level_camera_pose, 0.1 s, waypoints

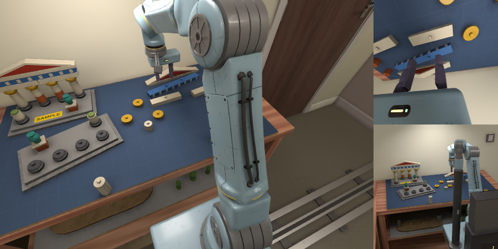R -101 380 566, 0 100 0, -92 0 -38, 40. Base. Camera 506, 0 75 66, 100 0 0
R475595392500600500408500462040 B500500500

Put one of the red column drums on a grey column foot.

R486597399500600500408500461040
